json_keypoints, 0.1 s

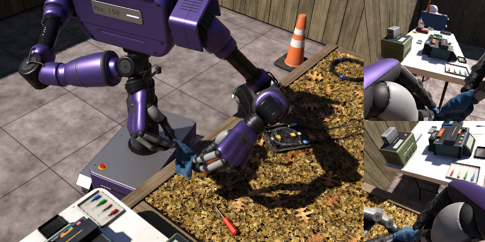R 515 452 886, -28 64 -71, 90 -8 -42, 0, tips 26 69 219, 42 89 220, 12 89 220, -18 75 98, -39 74 89. L 503 577 826, 12 -69 -71, -98 -18 0, 0, tips 27 -68 217, 42 -89 219, 11 -88 218, -18 -75 98, -39 -73 89. Camera 1665 1085 2066, -69 -35 -63, -45 89 0
{"right": {"points": [548.6, 375.2, 971.5, 505.8, 453.1, 890.2, 523.9, 451.6, 881.7], "thumb": [26.5, 69.1, 218.6], "index": [41.7, 88.6, 219.9], "middle": [11.5, 89.1, 220.0], "ring": [-17.7, 75.3, 98.0], "little": [-38.5, 73.6, 89.0]}, "left": {"points": [488.8, 659.7, 911.8, 493.6, 574.9, 826.5, 513.3, 578.4, 826.5], "thumb": [26.7, -68.2, 217.1], "index": [42.0, -89.3, 218.8], "middle": [11.0, -88.3, 218.3], "ring": [-17.7, -74.7, 98.2], "little": [-38.6, -73.2, 89.2]}}

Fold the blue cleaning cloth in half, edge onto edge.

{"right": {"thumb": [28.3, 90.2, 211.8], "index": [38.9, 78.9, 216.1], "middle": [10.4, 79.2, 215.2], "ring": [-17.8, 75.3, 97.8], "little": [-37.5, 72.8, 89.2]}, "left": {"points": [488.3, 660.8, 911.4, 493.4, 575.3, 826.7, 513.1, 578.9, 826.7], "thumb": [27.7, -78.2, 213.1], "index": [39.9, -87.3, 216.8], "middle": [11.0, -87.3, 216.3], "ring": [-17.7, -74.7, 100.2], "little": [-37.7, -72.2, 91.2]}}
